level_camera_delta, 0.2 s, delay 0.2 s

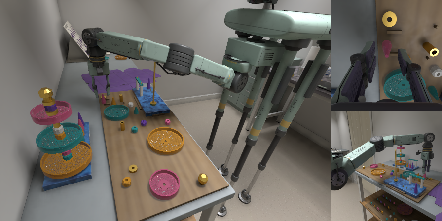R -280 375 732, 0 100 0, 92 0 38, 38. Base. Camera 450, 4 53 85, 100 -7 0

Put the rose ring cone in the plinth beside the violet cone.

R500538500500500500500 B500500500
